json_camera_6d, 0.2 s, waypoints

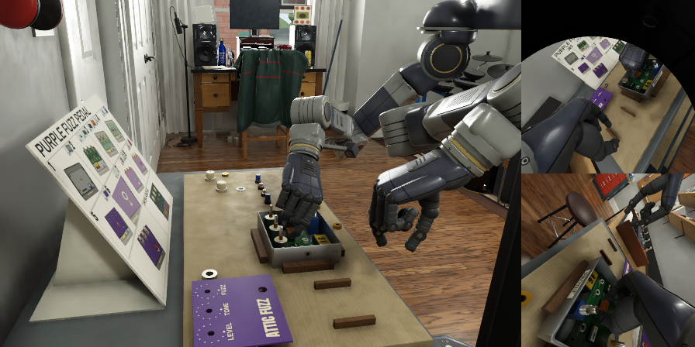R 58 105 758, -37 90 24, 16 31 -94, 8, tips 16 30 124, 16 61 125, 7 45 63, -10 43 56, -22 42 51. L 188 91 559, -4 94 35, 97 12 -22, 12, tips 15 -28 125, 15 -66 126, 6 -44 74, -10 -40 66, -21 -39 60. Base. Camera 405, 1 -94 -34
{"right": {"position": [0.058, 0.105, 0.758], "rotation": [0.917, 0.303, 0.259, 0.161, 0.314, -0.936], "gripper": 0.008, "thumb": [0.016, 0.030, 0.124], "index": [0.016, 0.061, 0.125], "middle": [0.007, 0.045, 0.063], "ring": [-0.010, 0.043, 0.056], "little": [-0.022, 0.042, 0.051]}, "left": {"position": [0.188, 0.091, 0.559], "rotation": [0.250, -0.327, 0.911, 0.967, 0.119, -0.223], "gripper": 0.012, "thumb": [0.015, -0.028, 0.125], "index": [0.015, -0.066, 0.126], "middle": [0.006, -0.044, 0.074], "ring": [-0.010, -0.040, 0.066], "little": [-0.021, -0.039, 0.060]}, "base": [0.000, 0.000, 0.000]}

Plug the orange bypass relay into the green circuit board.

{"right": {"position": [0.058, 0.109, 0.759], "rotation": [0.917, 0.303, 0.259, 0.160, 0.314, -0.936], "gripper": 0.000, "thumb": [0.020, 0.062, 0.110], "index": [0.021, 0.029, 0.109], "middle": [0.006, 0.045, 0.063], "ring": [-0.010, 0.043, 0.057], "little": [-0.021, 0.041, 0.051]}, "left": {"position": [0.188, 0.091, 0.560], "rotation": [0.250, -0.327, 0.911, 0.967, 0.119, -0.223], "gripper": 0.012, "thumb": [0.015, -0.027, 0.125], "index": [0.015, -0.066, 0.126], "middle": [0.006, -0.044, 0.074], "ring": [-0.010, -0.040, 0.066], "little": [-0.021, -0.039, 0.059]}, "base": [-0.001, 0.000, 0.000]}
